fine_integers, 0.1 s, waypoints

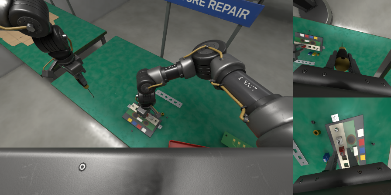R 399 1 851, 0 0 -100, -81 59 0, 30. L 471 301 1074, 0 0 -100, 60 80 0, 32. Base. Head 0 60. Camera 117 1 1529, 50 0 -87, 0 -100 0
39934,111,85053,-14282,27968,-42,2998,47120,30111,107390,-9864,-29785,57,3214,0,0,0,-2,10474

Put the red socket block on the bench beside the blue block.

39983,129,83642,-14268,27979,-26,2998,47142,30118,107375,-10107,-29709,60,0,27,0,5,105,10426
